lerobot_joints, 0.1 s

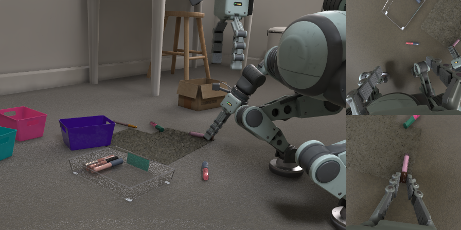R joints -25 17 -1 75 -13 -27 64, 304 -415 25, 41 -28 -86, -66 -75 -7, 18. L joints 33 6 -67 95 33 -101 70, 400 -79 295, 0 0 -100, 0 -100 0, 116. Torso joints 22. Camera 693 707 391, -21 -94 -25, -98 21 5
{"right_j1.pos": -25.1, "right_j2.pos": 16.9, "right_j3.pos": -0.6, "right_j4.pos": 74.7, "right_j5.pos": -13.0, "right_j6.pos": -27.2, "right_j7.pos": 63.8, "right_grip.pos": 16, "left_j1.pos": 32.8, "left_j2.pos": 6.1, "left_j3.pos": -67.0, "left_j4.pos": 94.6, "left_j5.pos": 33.0, "left_j6.pos": -101.3, "left_j7.pos": 70.0, "left_grip.pos": 100, "t1.pos": 21.7}

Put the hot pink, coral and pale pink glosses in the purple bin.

{"right_j1.pos": -25.1, "right_j2.pos": 16.9, "right_j3.pos": -0.6, "right_j4.pos": 74.8, "right_j5.pos": -13.0, "right_j6.pos": -27.2, "right_j7.pos": 63.8, "right_grip.pos": 10, "left_j1.pos": 32.8, "left_j2.pos": 6.1, "left_j3.pos": -67.0, "left_j4.pos": 94.6, "left_j5.pos": 33.0, "left_j6.pos": -101.3, "left_j7.pos": 70.0, "left_grip.pos": 100, "t1.pos": 21.6}
